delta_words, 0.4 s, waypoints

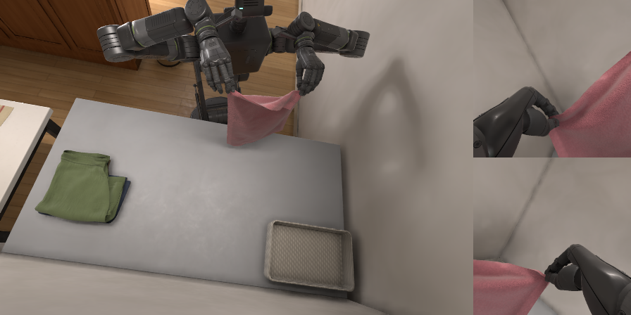R 46 544 436, 33 75 -57, 14 -64 -75, 0, tips 17 44 125, 22 52 126, 8 50 126, -12 47 122, -27 49 110. L 300 614 504, -1 75 -67, -25 64 72, 1, tips 14 -39 125, 21 -56 127, 8 -54 128, -12 -47 121, -28 -49 109. Base. Camera 1039, 11 92 37, 99 -12 0

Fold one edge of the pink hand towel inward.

R left 9 down 7 away 14 tipaway 0t504540476i496475488m497488493r500500500l500500500 L left 3 down 21 away 15 tipaway 1 close 1t507458476i499526488m497516491r500500500l500500500 B500500500
